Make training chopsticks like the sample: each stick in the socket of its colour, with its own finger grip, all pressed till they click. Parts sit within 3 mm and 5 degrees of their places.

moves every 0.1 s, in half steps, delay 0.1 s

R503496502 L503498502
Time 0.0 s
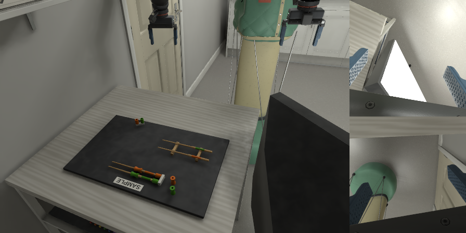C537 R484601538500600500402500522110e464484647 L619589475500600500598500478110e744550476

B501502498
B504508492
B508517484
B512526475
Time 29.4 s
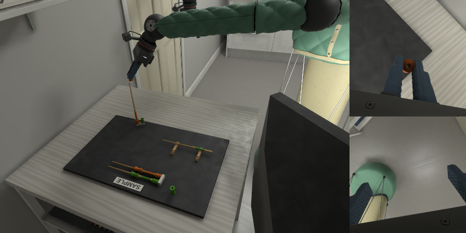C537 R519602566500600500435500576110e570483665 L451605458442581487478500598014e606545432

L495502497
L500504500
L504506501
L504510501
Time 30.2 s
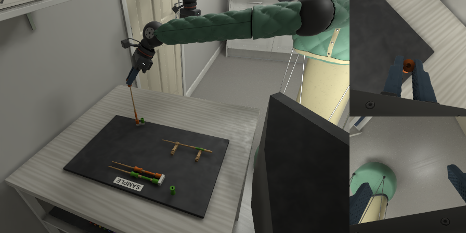C537 R519601566500600500435500576110e570483665 L450612458442581487478500598014e605550434

L504566501
L504574501
L506576499
L506568499
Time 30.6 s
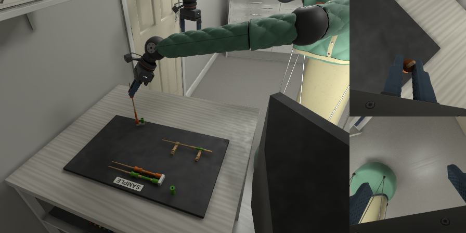C537 R519601566500600500435500576110e570483665 L450628458442581487478500598014e604559436

L506560499
L506544499
L504532501
L506520502
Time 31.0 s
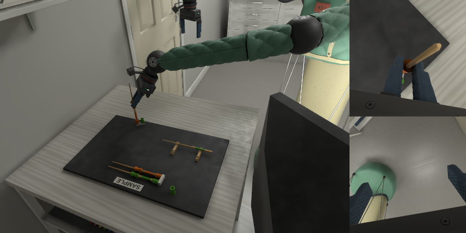C537 R519601566500600500435500576110e570483665 L450639457442581487478500598014e604565438

L506514502
L506514499
L503516499
hold
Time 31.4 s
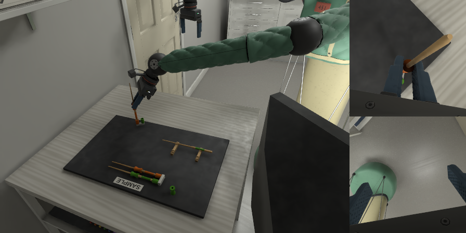C537 R519601566500600500435500576110e569484665 L450639458441580487478500598014e604566438

L503514499
L503506499
L504498501
L504496501
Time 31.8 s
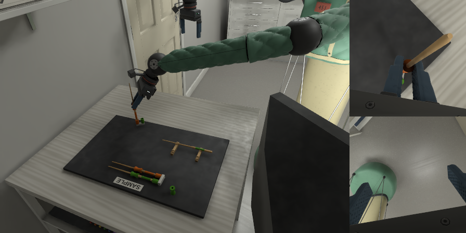C537 R519602566500600500435500576110e569484664 L450639458442581487478500598014e604566438

hold
hold
L507494500
hold
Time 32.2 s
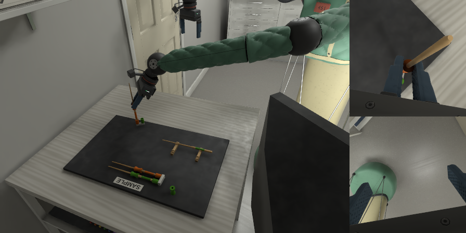C537 R519601566500600500435500576110e569483665 L450639458442581487478500598014e604566438

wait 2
L504494501500500500517
L504496501
L504498501
hold
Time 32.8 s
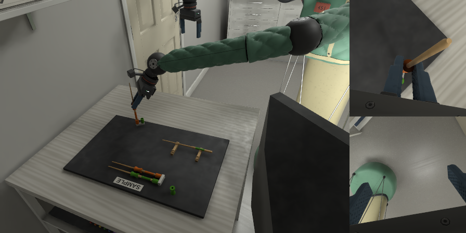C537 R519601566500600500435500576110e570483665 L450639458443581487478500598028e604566438

hold
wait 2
L511496502
L521496504501502498500
L539498502502504494500
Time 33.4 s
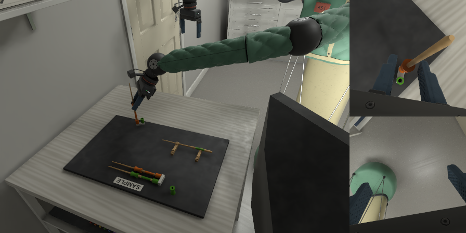C537 R519601566500600500435500576110e570483665 L451640458443581487478500598031e604565436

L554500498502508487500
L565504488503514478500
L572510478504516472500
L577514467505518467500
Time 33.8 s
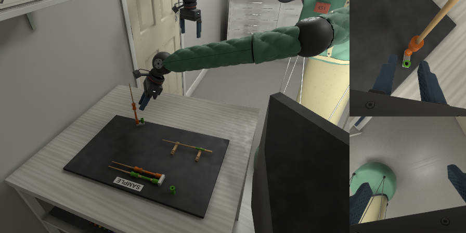C537 R519601566500600500435500576110e570483665 L462641457452587492485501599031e609564426

L577516460503520466500
L577516453503520466500
L578516448502520465500
L578514441500520464500
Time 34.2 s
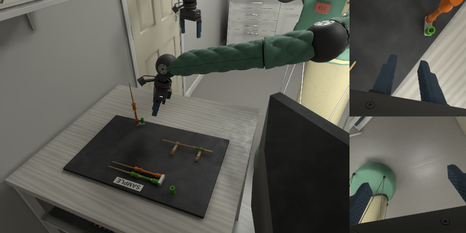C537 R519601566500600500435500576110e570484665 L477645448473596499499500600031e614565417

L575512442499520466500
L574512436496520466500
L574512436496520466500
L571510437494520465500
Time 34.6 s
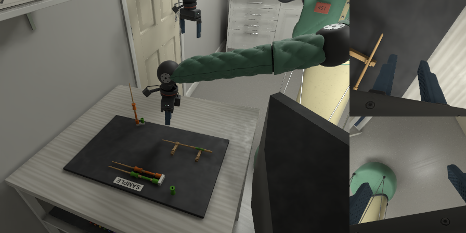C537 R519601566500600500435500576110e570484665 L491648436496600500513501599031e617565413

L569510436494518465500
L565508438492518466500
L561506440491518467500
L553504449491518470500
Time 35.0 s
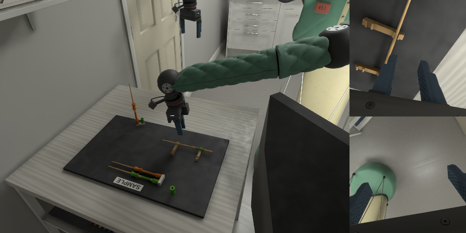C537 R519601566500600500435500576110e570484665 L505651423520598494527500596031e617566413

L545502458491516475500
L534502467492512480500
L524502478494510484500
L516504487495506489500
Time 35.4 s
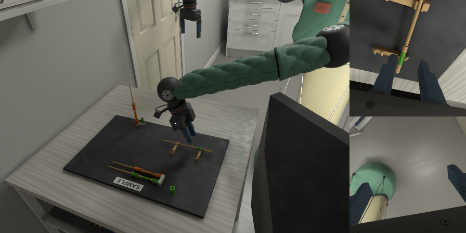C537 R519601566500600500435500576110e570484665 L512652414535593486536500593031e616566415

L510504492497504493500
L507502497
hold
hold
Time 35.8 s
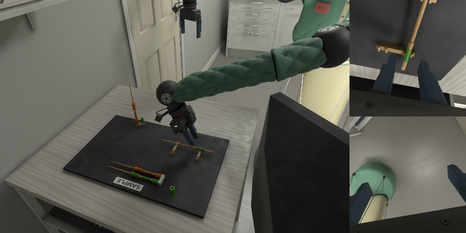C537 R519601566500600500435500576110e570484665 L514653413539591484539500592031e615567416

hold
L504504501
L504512501
L504522501
L504526501
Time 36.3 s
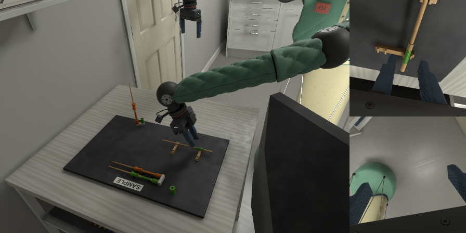C537 R519601566500600500435500576110e570484665 L514655413539591484539500592031e615569417

L504530501
L506526499
L506522499
L504516501
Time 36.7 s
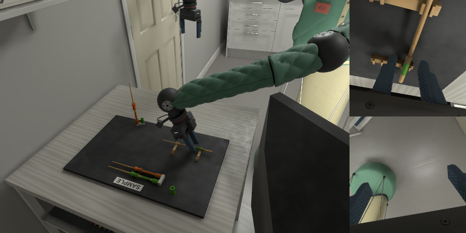C537 R519601566500600500435500576110e570484665 L514662413539591484539500592031e615572418

hold
L504498501497502501500
hold
L504496501500500500500
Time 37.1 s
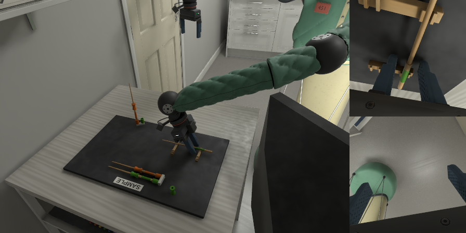C537 R519601566500600500435500576110e570484665 L514663413539591483539501592031e614573419

hold
hold
L504496501500500500469
hold
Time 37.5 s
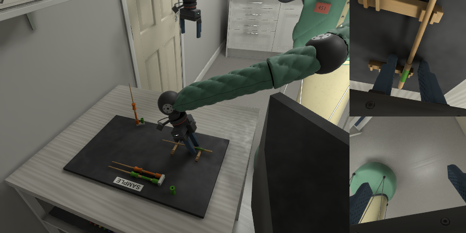C537 R519601566500600500435500576110e570484665 L514663413539591483539500592031e614573419

hold
hold
hold
L503490499501498503500
L502482504501496506500
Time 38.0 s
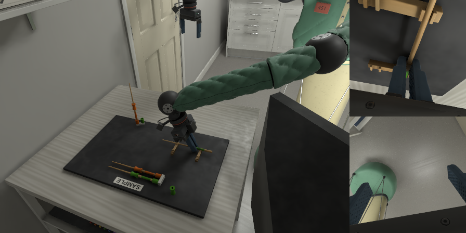C537 R519601566500600500435500576110e570484665 L514663413539591483539500592007e614573419

L499476509503492509500
L496474517506486516500
L488472528507482522500
L482470538508478527500
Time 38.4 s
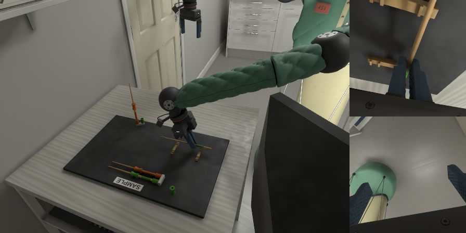C537 R519601566500600500435500576110e570484665 L513659415532594488532501595007e618569412

L475470548509478530500
L473468552509476533500
L468468556507476533500
L466472554505476532500
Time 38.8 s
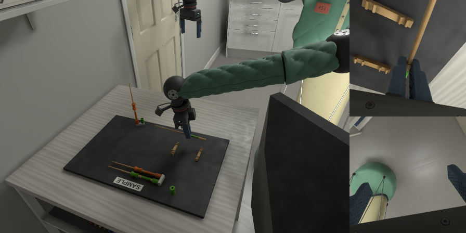C537 R519601566500600500435500576110e570484665 L507653425512599497516501599007e623566405

L460472557504476534500
L458472556501476534500e492494509
L456474555500478533500e487494516
L456474555500478533500e485498519
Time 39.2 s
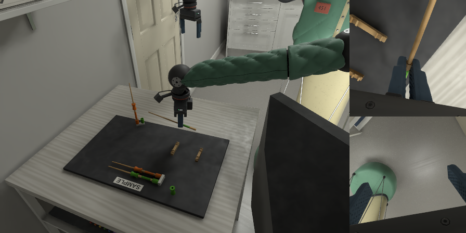C537 R519602566500600500435500576110e570484665 L498648437489599499499501600007e623563404

L455476554500476533500e478498526
L453474553497476534500e477496531
L451476552495478533500e472496539
L451476549492478533500e468500544
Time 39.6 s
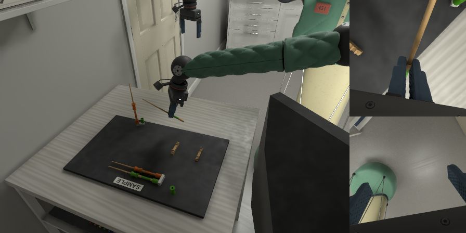C537 R519601566500600500435500576110e569483665 L488644448467594494482500598007e621560407

L447478547491478532500e465500553
L446478548490478534500
L447476544490478534500
L452482540488478533500
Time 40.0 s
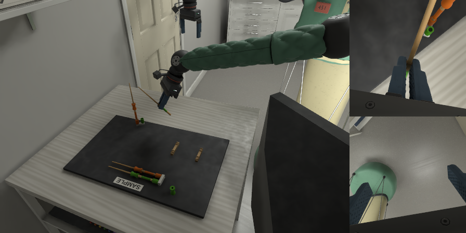C537 R519601566500600500435500576110e569483665 L476640458448583481467500594007e614558416

L450482536486478532500
L451482534485478531500
L453484531483478532500
L453486527482478531500
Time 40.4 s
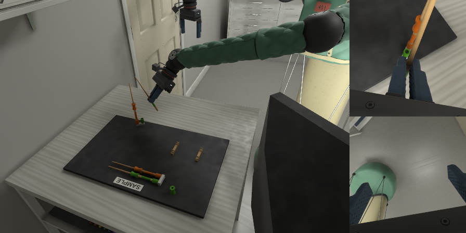C537 R519601566500600500435500576110e569483665 L465637465435568465452500588007e607560430

L462490518482482527500
L470488513483486525500
L479490506486490522500
L487492501489494517500
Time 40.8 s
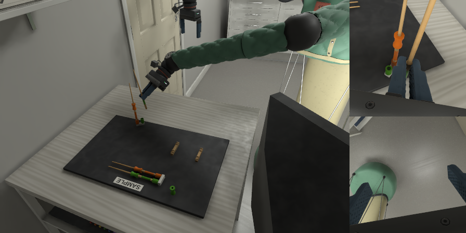C537 R519602566500600500435500576110e569483664 L456635469429550450442500582007e602564442

L494496498493496510500
L499496494496498507500
hold
hold
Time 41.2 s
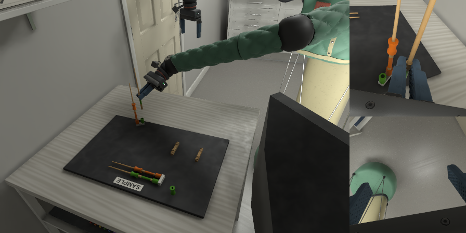C537 R519601566500600500435500576110e569483664 L455635469427542446440500580007e601565445

L503496499
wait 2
L504498491
L506500480e498512511
L507502468e498510506
